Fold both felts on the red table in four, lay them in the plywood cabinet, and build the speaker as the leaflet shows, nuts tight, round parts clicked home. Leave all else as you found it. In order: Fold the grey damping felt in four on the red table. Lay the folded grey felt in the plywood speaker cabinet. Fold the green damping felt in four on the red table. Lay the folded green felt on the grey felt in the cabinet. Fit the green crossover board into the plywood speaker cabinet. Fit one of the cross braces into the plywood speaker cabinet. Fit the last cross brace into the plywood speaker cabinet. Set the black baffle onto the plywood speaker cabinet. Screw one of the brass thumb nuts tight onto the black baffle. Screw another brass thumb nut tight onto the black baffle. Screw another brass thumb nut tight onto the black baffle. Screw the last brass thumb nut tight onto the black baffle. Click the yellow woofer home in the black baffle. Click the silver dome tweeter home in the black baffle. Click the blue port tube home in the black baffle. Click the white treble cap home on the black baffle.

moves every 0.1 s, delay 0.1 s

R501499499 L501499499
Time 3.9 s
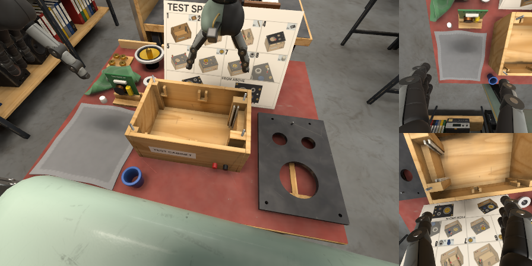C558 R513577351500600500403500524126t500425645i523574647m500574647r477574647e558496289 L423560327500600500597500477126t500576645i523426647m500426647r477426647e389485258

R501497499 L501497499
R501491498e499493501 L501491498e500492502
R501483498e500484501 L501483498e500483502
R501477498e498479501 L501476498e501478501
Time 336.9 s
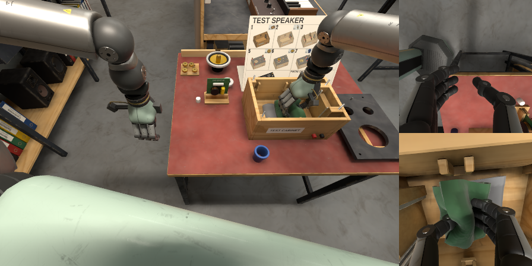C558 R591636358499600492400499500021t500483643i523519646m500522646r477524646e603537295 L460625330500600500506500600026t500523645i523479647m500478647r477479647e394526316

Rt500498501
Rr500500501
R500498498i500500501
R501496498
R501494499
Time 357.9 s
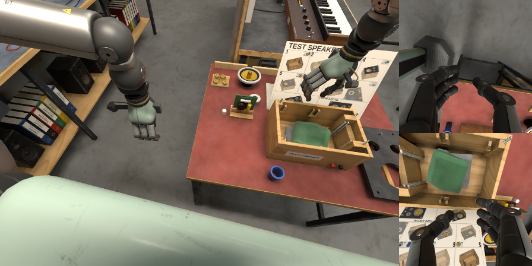C558 R604615360493600500400493500043t500469645i523529646m500530647r477529647e611525286 L460625330500600500507500600026t500523645i523479647m500478647r477479647e394525316

hold
R495499500500496500500t500503500i500497500m500497500r500497500
R491499502500492499500t500505500i500496500m500495500r500495500
R486500504501488499500t500503500i500499500m500499500r500499500
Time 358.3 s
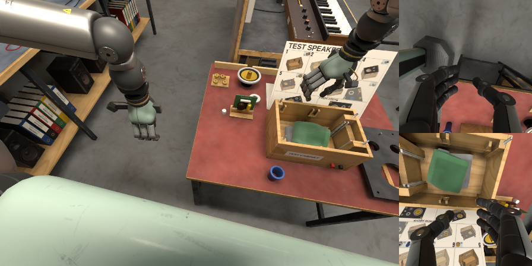C558 R603615360493600500400493498042t500469645i523529646m500529647r477529647e610525286 L460625330500600500506500600026t500523645i523479647m500478647r477479647e394525316

R482499506501485499500t500508498i500496499m500496499r500496499
R479499506501483498500t500502500i500498500m500498500r500499500
R479500506501482498500t500505499i500497500m500497500r500497500
R479500506501482498500t500499501i500500501m500500501r500500501
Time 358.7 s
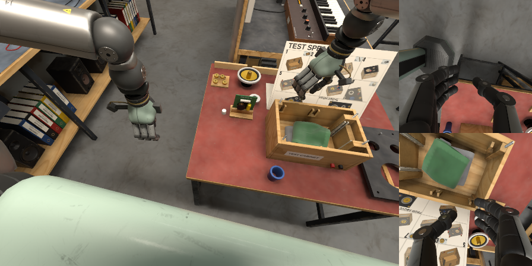C558 R596615363495600500403495477032t500475644i523525646m500525646r477525646e605524290 L460625330500600500506500600026t500523645i523479647m500478647r477479647e394525316

R479500507500483498500
R479501507500483499500
R478501507501483499500
R478501506501483498500t500499500
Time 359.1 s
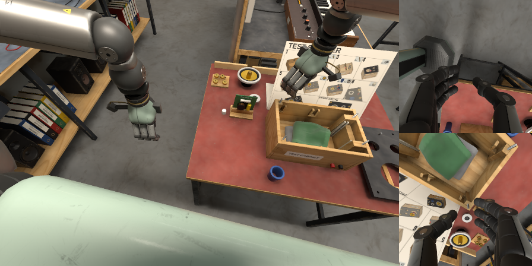C558 R587616367498600499412498452032t500475645i523525647m500525647r477525647e598523294 L460625330500600500506500600026t500523645i523479647m500478647r477479647e394525316

R479501506501483498500
R479501507501482499500e481505510
R478501507500482500500e480507510
R477502507500483500500
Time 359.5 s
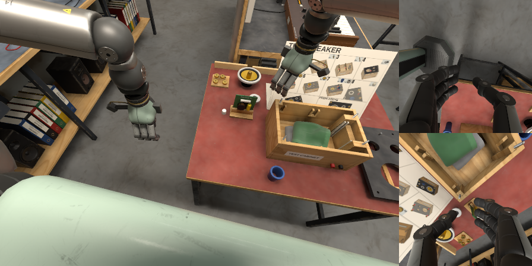C558 R577616370500600500428500430033t500474645i523525647m500525647r477525647e590523298 L460625330500600500507500600026t500523645i523479647m500478647r477479647e395525316

R477503507500483500500
R477504507501483500500
R476505507501483500500e478512510
R477507507500483500500
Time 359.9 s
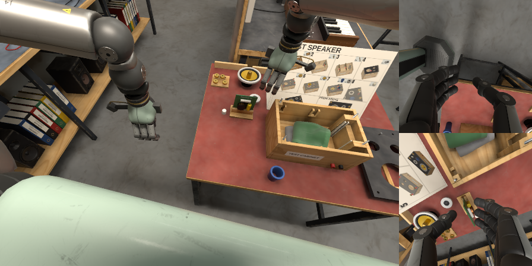C558 R567618374500600500449500414033t500474645i523525647m500525647r477525647e582525301 L460625330500600500506500600026t500523645i523479647m500478647r477479647e395525316

R478509507500483500500
R479513507501485500500e477517509
R481516506501488500500e478521509
R485518503500491500500
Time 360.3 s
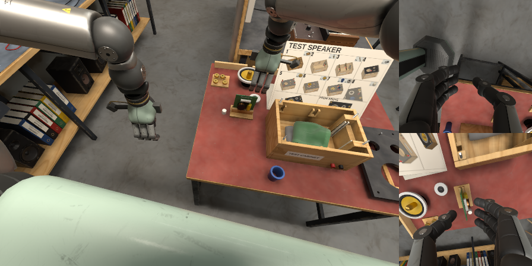C558 R557622378500600500472500404033t500474645i523525647m500525647r477525647e572530305 L460625330500600500506500600026t500523645i523479647m500478647r477479647e395525316

R490515502500494500500
R495508500
hold
R501499498
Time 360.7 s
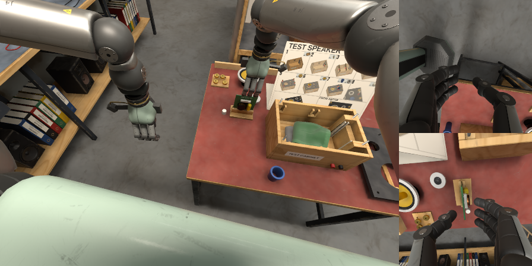C558 R552629380500600500481500402033t500474645i523525647m500525647r477525647e566536307 L460625330500600500506500600026t500523645i523479647m500478647r477479647e395525316

hold
hold
hold
R502499498
hold
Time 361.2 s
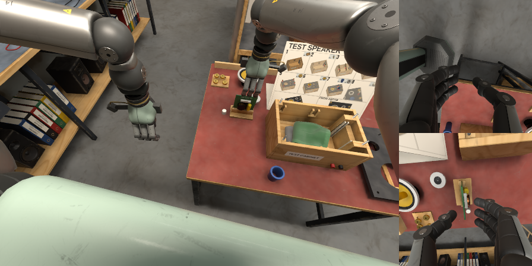C558 R552629380500600500481500402033t500474645i523525647m500525647r477525647e567536307 L460625330500600500507500600026t500523645i523479647m500478647r477479647e395525316

R502499497
hold
hold
hold
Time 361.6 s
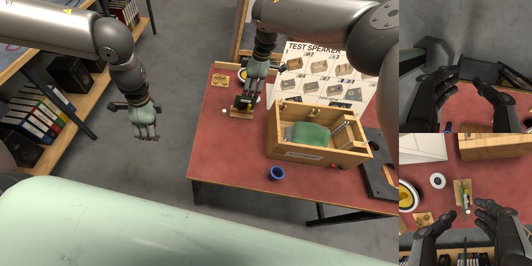C558 R552629380500600500481500402033t500474645i523525647m500525647r477525647e567536307 L460625330500600500506500600026t500523645i523479647m500478647r477479647e395525316

R501503499t500504500i500496500m500496500r500495500
R502508500t500505500i500494500m500494500r500494500
R502512501t500505500e493519504
R502514501t500503499i500498499m500498499r500498499
R502515499t500509497i500495498m500495498r500495498
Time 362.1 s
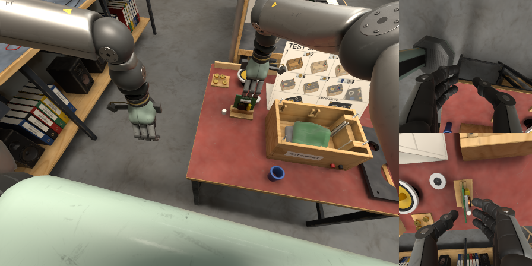C558 R553632381500600500481500402025t500478645i523520647m500520647r477520647e566539308 L460625330500600500506500600026t500523645i523479647m500478647r477479647e395525316

R501513498t500501500i500499500m500498500r500498500
R501511498t500505499i500497500m500497500r500497500
R501509497t500498502i500501501m500501501r500502501
R501507497t500498501
